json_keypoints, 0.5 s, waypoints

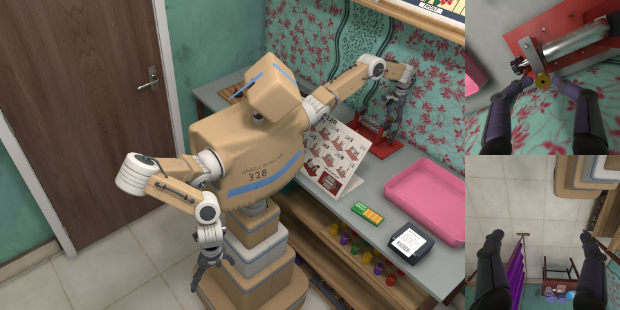R 274 -383 229, 0 0 -100, 0 100 0, 126, tips 0 -74 146, 0 74 147. L 86 795 163, 1 0 -100, -92 39 -1, 31, tips 0 24 146, 0 -23 146. Base. Camera 813 -694 1345, -58 43 -69, 60 80 -2
{"right": {"points": [273.9, -382.8, 348.8, 273.6, -455.9, 228.8, 273.7, -309.8, 228.8], "thumb": [0.0, -74.4, 146.1], "index": [0.0, 73.6, 146.7]}, "left": {"points": [85.4, 795.9, 282.5, 63.2, 805.2, 162.3, 109.8, 785.5, 162.8], "thumb": [0.0, 23.9, 145.7], "index": [0.0, -23.3, 146.0]}, "base": [0.0, 0.0, 0.000]}

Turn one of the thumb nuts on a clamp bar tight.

{"right": {"points": [274.0, -382.8, 348.8, 273.7, -455.8, 228.8, 273.7, -309.7, 228.8]}, "left": {"points": [86.1, 796.3, 282.8, 67.9, 805.9, 162.6, 105.9, 785.1, 163.0], "thumb": [0.0, 21.1, 145.7], "index": [0.0, -19.3, 146.0]}, "base": [0.1, 0.0, 0.000]}
